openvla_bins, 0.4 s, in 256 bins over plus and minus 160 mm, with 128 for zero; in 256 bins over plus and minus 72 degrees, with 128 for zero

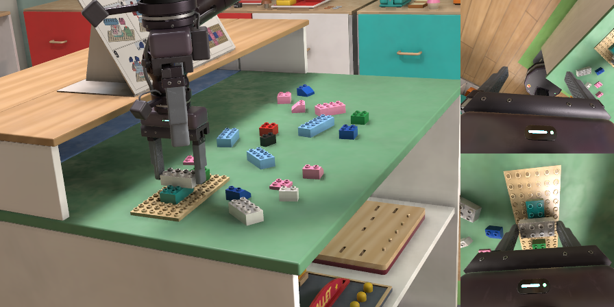R -89 36 1355, 8 94 33, -89 -8 44, 73. L -64 -40 957, 8 94 33, -8 -33 94, 110. Base. Camera 519, -8 -94 -33

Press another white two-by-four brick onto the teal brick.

128 121 126 128 128 128 168 128 128 128 128 128 128 255 128 128 128
